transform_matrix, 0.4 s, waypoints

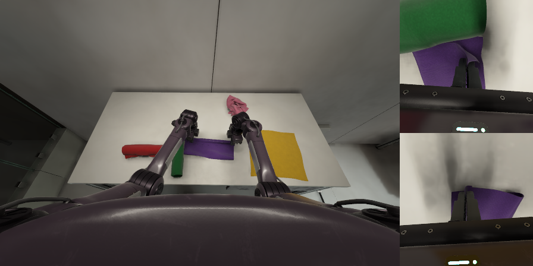R 511 -196 904, -7 0 -100, -99 -7 7, 2. L 528 50 904, -7 0 -100, 96 -28 -7, 2. Base. Head 0 58. Camera 125 -1 1641, 53 0 -85, 0 -100 0
right matrix: 0.072 -0.995 -0.069 0.511 -0.997 -0.072 -0.002 -0.196 -0.003 0.069 -0.998 0.904; gripper: 0.002
left matrix: 0.283 0.957 -0.070 0.528 0.959 -0.284 -0.002 0.050 -0.022 -0.067 -0.998 0.904; gripper: 0.002
base: 0.000 0.000 0.000
head: 0.000 1.013

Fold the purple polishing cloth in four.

right matrix: 0.072 -0.995 -0.070 0.512 -0.997 -0.071 -0.006 -0.198 0.001 0.070 -0.998 0.903; gripper: 0.003
left matrix: 0.277 0.958 -0.072 0.530 0.961 -0.277 0.009 0.052 -0.011 -0.072 -0.997 0.900; gripper: 0.000
head: 0.000 1.012
